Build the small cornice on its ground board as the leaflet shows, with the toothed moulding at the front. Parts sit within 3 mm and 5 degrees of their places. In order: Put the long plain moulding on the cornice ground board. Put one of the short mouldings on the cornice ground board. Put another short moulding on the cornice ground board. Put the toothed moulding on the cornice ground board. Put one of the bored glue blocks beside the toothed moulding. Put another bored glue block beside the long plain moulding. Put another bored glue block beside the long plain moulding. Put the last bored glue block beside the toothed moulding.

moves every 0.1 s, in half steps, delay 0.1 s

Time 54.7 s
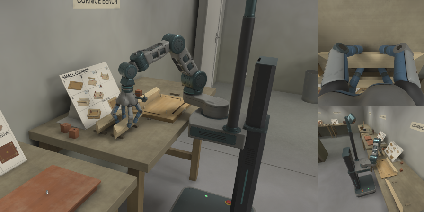C521 R466648586500600500408500462066t500457657i543500657m500542657r458500657e519554624

hold
Rt500525490i460500481r540500481
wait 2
R500478500
R500456500
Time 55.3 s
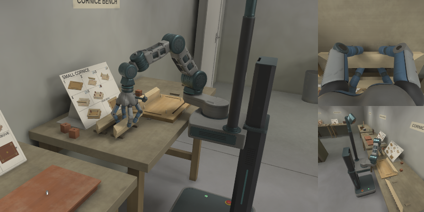C521 R466648586500600500408500462063t500459656i541500657m500541657r459500656e519554624

R502424504
R506408510500504500500
R514424527500522500500
R525454545500542500500
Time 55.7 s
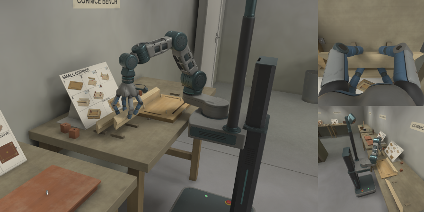C521 R466634587500600500407499463063t500459656i541500657m500541657r459500656e523549627

R533482562501556498500
R536494568501560498500
R538500569500562500500
R538500569498562499500
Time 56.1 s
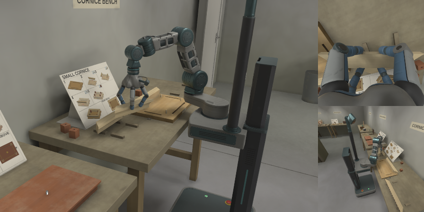C521 R472629598500600500400500499063t500459656i541500657m500541657r459500656e531545636

R538500569498560499500
R538500569500560500500
R538500569501560498500
R538500569501560498500
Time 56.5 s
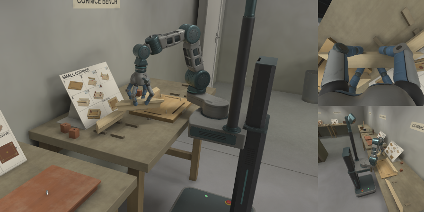C521 R480629613499600499410499543063t500459656i541500657m500541657r459500656e542542645

R537500571500560500500
R538500569500560500500
R536500565500558500500
R531502558501552498500
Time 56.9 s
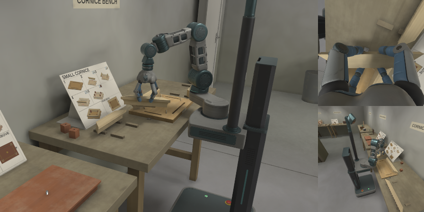C521 R488629628499600500437500578063t500459656i541500657m500541657r459500656e552540652

R522510541501536498500
R513516522500520500500
R505512508
hold
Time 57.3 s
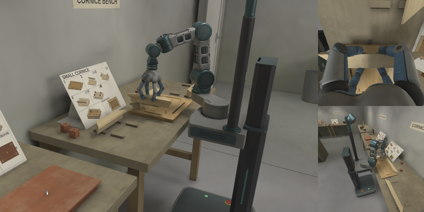C521 R493632637499600500462500592063t500459656i541500657m500541657r459500656e558539656

hold
hold
hold
R505514503
R510528506501500498500
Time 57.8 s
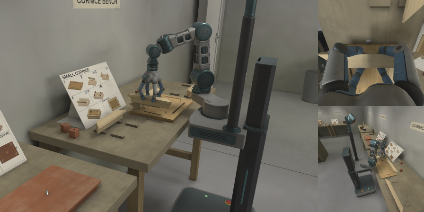C521 R493632637499600500462500593063t500459656i541500657m500541657r459500656e558539656

R517536507
R517538507
R511534509
R502528508
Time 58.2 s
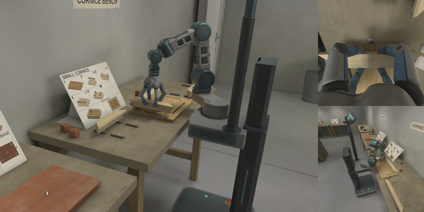C521 R497640639500600500462500593063t500459656i541500657m500541657r459500656e557539655

R499522506
R499518502
R500516500
R500520500
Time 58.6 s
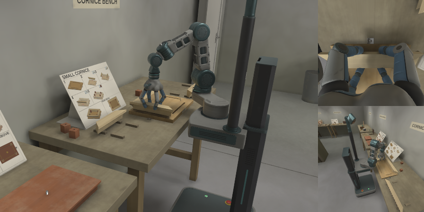C521 R497645640500600501462499593063t500459656i541500656m500541657r459500656e555540655

hold
R500504500e501508505
hold
hold
